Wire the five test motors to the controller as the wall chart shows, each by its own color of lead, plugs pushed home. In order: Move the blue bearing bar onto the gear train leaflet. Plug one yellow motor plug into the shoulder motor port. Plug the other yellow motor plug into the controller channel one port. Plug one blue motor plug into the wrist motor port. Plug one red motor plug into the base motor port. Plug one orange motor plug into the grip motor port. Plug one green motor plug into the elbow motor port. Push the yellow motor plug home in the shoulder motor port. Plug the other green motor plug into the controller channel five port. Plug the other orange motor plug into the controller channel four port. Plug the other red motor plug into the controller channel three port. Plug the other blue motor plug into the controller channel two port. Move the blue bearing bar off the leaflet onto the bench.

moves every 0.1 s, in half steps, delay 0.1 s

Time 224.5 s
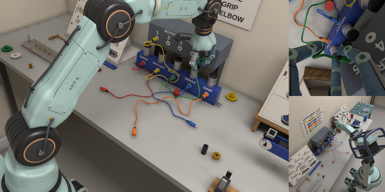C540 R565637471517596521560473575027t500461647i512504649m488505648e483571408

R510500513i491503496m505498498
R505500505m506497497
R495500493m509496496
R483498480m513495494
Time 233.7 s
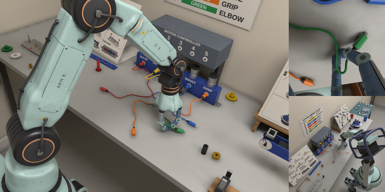C540 R535679422505599485534484408072t500382622i506502645m493503645e472561399

hold
Rt500499499
Rt500499499
hold
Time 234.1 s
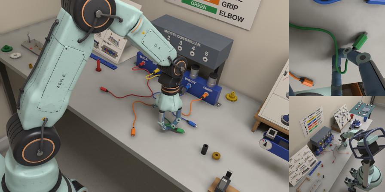C540 R535679422505599485534484407071t500383622i506502645m493503645e472561399

Rt500501501
hold
hold
Rt500499499
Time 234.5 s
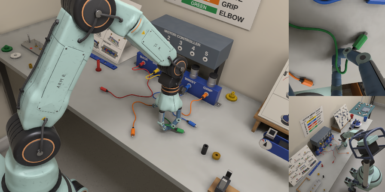C540 R535679422505599485534484407071t500383622i506502645m493503645e472561399

hold
Ri507505500m493505500
Rt500501501
Ri507505500m493505500
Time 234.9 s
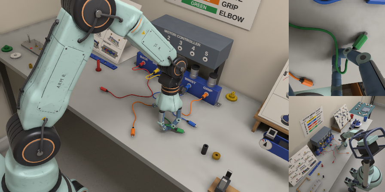C540 R535679422505599485534484407074t500382622i507503645m492503645e472561399

Ri509506501m491506500
Rt500499500i510506502m490506501
Rt500499499i511506501m489506501
Rt500500499i508505501m492505501
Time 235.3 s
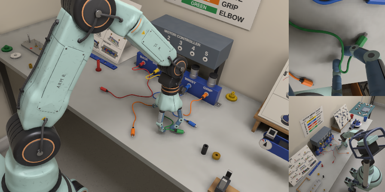C540 R535679422505599485534484407090t500383623i518510646m482511645e472561399

Rt500501500
Rt500499499
hold
Ri501500500
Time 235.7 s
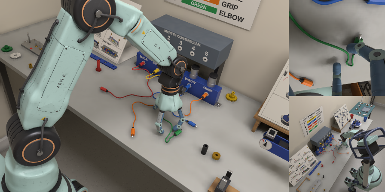C540 R535679422505599485534484407099t500387626i525515647m474515646e472561399

Rt500499499
hold
R500488500500498500500
R500464500500496498500
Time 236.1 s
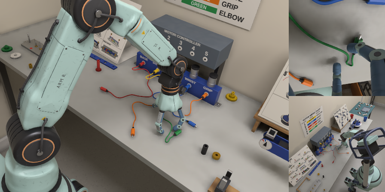C540 R535679422505599485534484407103t500383622i526515647m474515646e472561399

R500450500498484498500
R504452498498464500500
R507468495498452500500
R509486493500446500500
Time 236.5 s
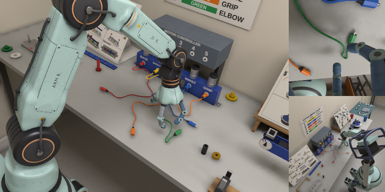C540 R535670422508599485547483413103t500383622i526515647m474515646e467558396

R509498493500442500500
R509502493500442500500
R509504493500444500500
R509504493498444500500
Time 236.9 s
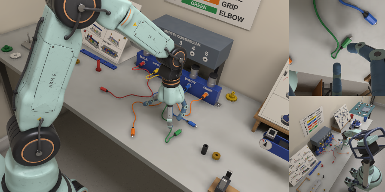C540 R537668420514599490579483441103t500383622i526515647m474515646e464556394

R509502493498442500500
R509502493500444502500
R509502493500444500500
R511504491500442500500
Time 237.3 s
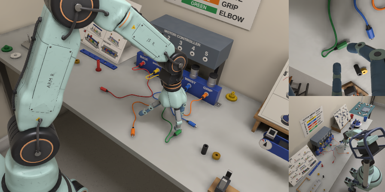C540 R539669419516599496596483479103t500383622i526515647m474515646e464556393

R509502493500442500500
R511502493500444500500
R511502493500442500500
R511502493498442500500
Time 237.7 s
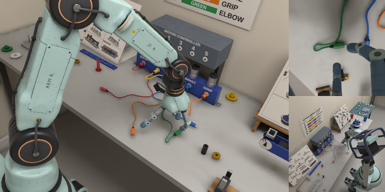C540 R542669417517599504596483522103t500383622i526515647m474515646e464556392

R509502493498446500500
R507504493500450502500
R507504495500458502500
R505502495500468500500
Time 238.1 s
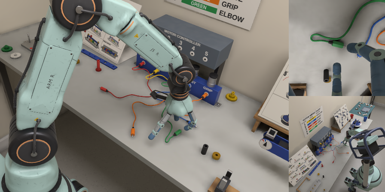C540 R544670416513599510579483559103t500383622i526515647m474515646e467556391

R504500498500478500500
hold
hold
hold
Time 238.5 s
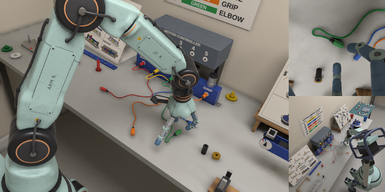C540 R545670416511599512568483571103t500383622i526515647m474515646e468557391

R496516499500502500500
R492530497500504500500
R491532495500506500500
R493528495
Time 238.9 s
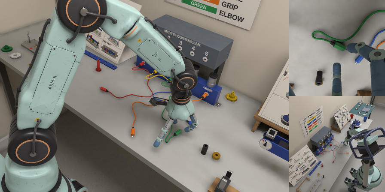C540 R544673415511599512569484570103t500383622i526515647m474515646e469558392

R496526499500502498500
R498524500
R500514500
hold
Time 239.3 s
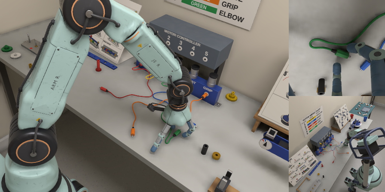C540 R543679415513599511571483569103t500383622i526515647m474515646e471559392

hold
Ri491495500m508495500
Ri493496502m507496502
Ri493496502m507496502
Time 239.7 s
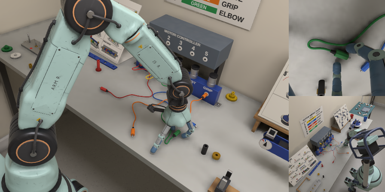C540 R543680415513599511571483569097t500383622i523513647m477513647e472559392

Ri492496501m507496501
Ri490494499m509494499
Ri491495498m510494498
Ri494496498
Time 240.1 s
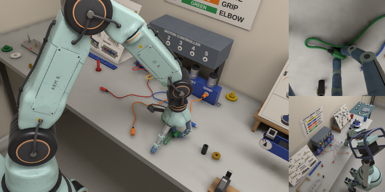C540 R543680415513599511571483569084t500383622i514508648m486508648e472559392

Ri491496497m511495497
Ri487495494m514495495
Ri484496494m516496494
Ri482497492m518497491
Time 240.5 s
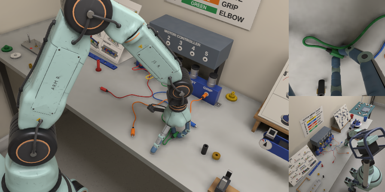C540 R543679415513599511571483569080t500383622i513504648m488504649e472559392

Ri480499491m519499491
Ri492503496m507502496
Ri498506498m501505498
Ri504508499m497508499
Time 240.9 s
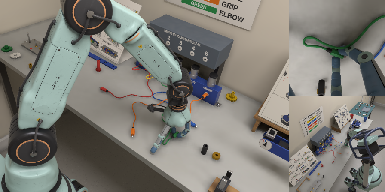C540 R543680415513599511571483569082t500383622i513507648m487507648e472559392

Ri507506499m494506499
Ri510503501m492503501
Ri505498501m495499501
Ri500497500m499498500
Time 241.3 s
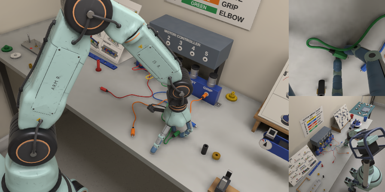C540 R543680415513599511571483569093t500383622i521512648m481512648e472559392

Ri497498499m502498499
Rm502499499
Ri498500499m501500499
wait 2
R493500495
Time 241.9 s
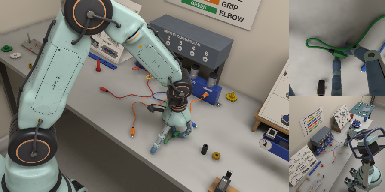C540 R543680415513599511571483569090t500383622i518510647m482510647e472559392

R489500491
R491500493
hold
hold
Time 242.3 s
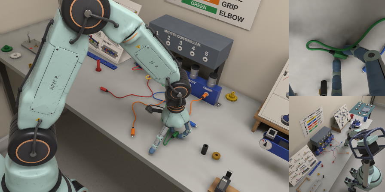C540 R541680413513599511571483569090t500383622i518510647m482510647e470558392

hold
Ri492496501m508496501
hold
Ri492495499m508495499
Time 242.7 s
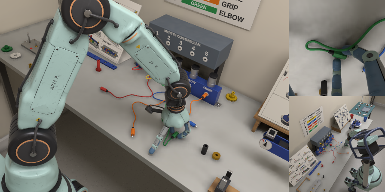C540 R541680413513599511571483569085t500383622i515509648m485509648e470558392

Ri493496498m507496498
Ri489495496m511494496
Ri486495495m514495495
Ri484496493m516496493
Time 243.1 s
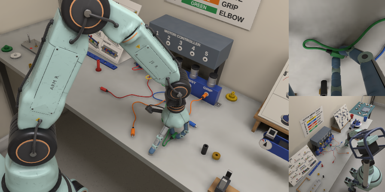C540 R541679413513599511571483569080t500383622i513505648m487505648e470558392

Ri482497491m519497491
Ri480499491m519499491
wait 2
R509502489
R520502479
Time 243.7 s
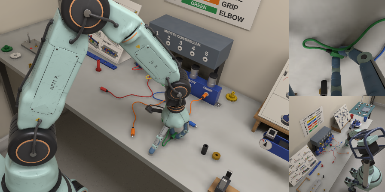C540 R542679412513599511571483569079t500383622i512505648m488505648e471558392

R523502477
R522502479
R512502486
hold
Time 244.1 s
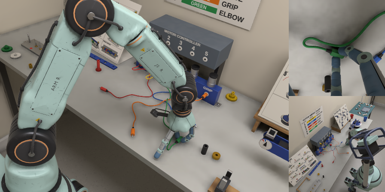C540 R546679408512599512571483569079t500383622i512505648m488505648e473559391

R502502498
hold
Ri508505500m492505500
Ri507504499m493504499
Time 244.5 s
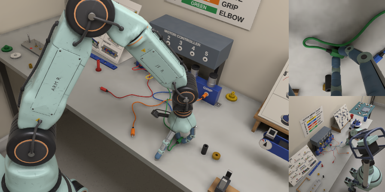C540 R546679408513599512570483569080t500383622i512505648m488505648e473559391

Ri507504499m493504499
Ri509505500m491505500
Ri506504500m494504500
Ri503503500m497503500
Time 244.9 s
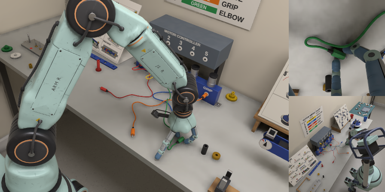C540 R546680408513599511571483569094t500383622i521511647m479510647e474559391

hold
Ri500501499
Rm500501499
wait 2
R502488504500500502500
R505476505
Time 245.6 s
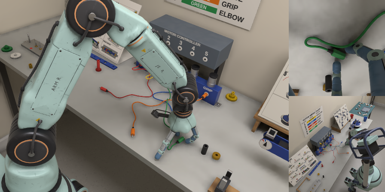C540 R546679408512599511571483569097t500383622i523513647m477513646e474559391

R505472505
R507472505
R504484503
hold
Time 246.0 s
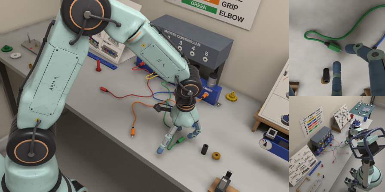C540 R547673409512599512571483569097t500383622i523513647m477513646e471558391

hold
hold
R493508495500502500500
R489516489500504500500
R491518489500504500500
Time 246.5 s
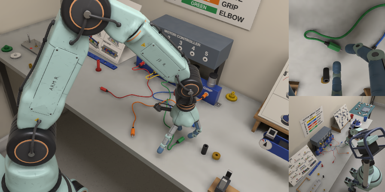C540 R547674409512599511571484568097t500383622i523513647m477513646e471558391

R491520491500504500500
R495520495
R498520498
R500512500
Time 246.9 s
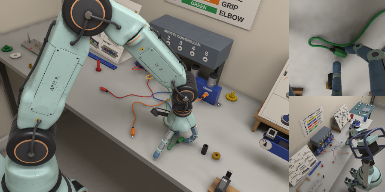C540 R545678407512599511573484566097t500383622i523513647m477513646e472559391

hold
hold
Ri492495501m508495501
Ri493496501m507496501
Ri493496501m507496501
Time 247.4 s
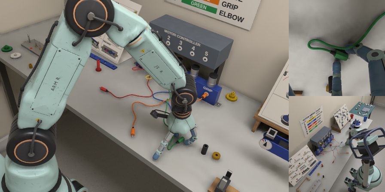C540 R545680407512599511573484566095t500383622i522512647m479512647e473559391

Ri491495499m509495499
Ri492495499
Ri493496499m506496499
Ri490495497m510495498
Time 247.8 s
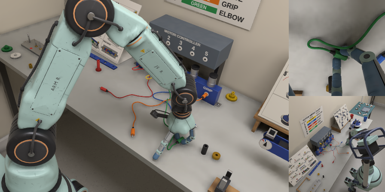C540 R545680407512599511573483566082t500383622i514507648m487507648e473559391

Ri487495495m512496497
Ri484495493m514496495
Ri482496491m518497491
Ri481497490m519498491
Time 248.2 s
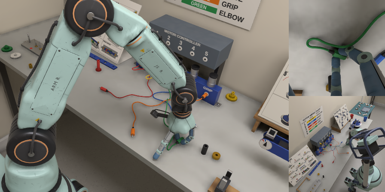C540 R545679407512599511573483566080t500383622i512505648m487505649e473559391

Ri480498491m520500491
R498502498500502500500
R497502494500514500500
R495500489500530502500
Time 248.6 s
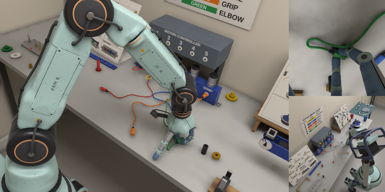C540 R545680407512599511573483566080t500383622i512505648m488506649e473559391

R492498485500542502500
R492498481500548500500
R494496481500550498500
R494496481500550500500
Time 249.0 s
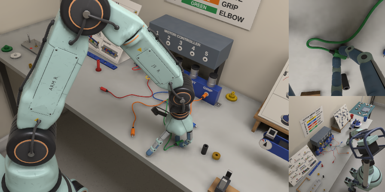C540 R544679404514599508589484542080t500383622i512506649m488506649e471558390

R492496481498550500500
R492496483498552500500
R494496483500552500500
R494498483500550500500
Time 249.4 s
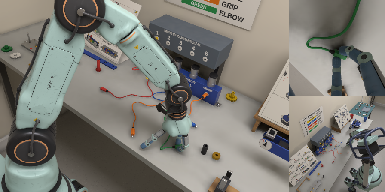C540 R542678399516599501599484505080t500383622i512506649m488506649e468557390

R494498485500550500500
R493500489500550500500
R493500489500550500500
R495500489498550500500
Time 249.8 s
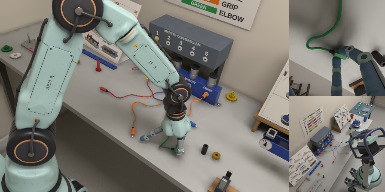C540 R541678396515599495593484468080t500383622i512506649m488506649e468556390

R495500489498552500500
R495500489500552500500
R495500489500550498500
R495500489500550498500
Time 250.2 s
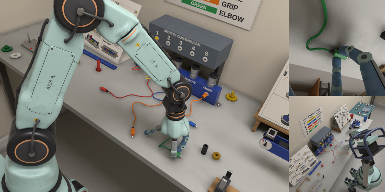C540 R539678393512599489574484435080t500383622i512506649m488506649e468557390

R495500491500544500500
R497502492500536500500
R497508494500530500500
R498512496500526500500
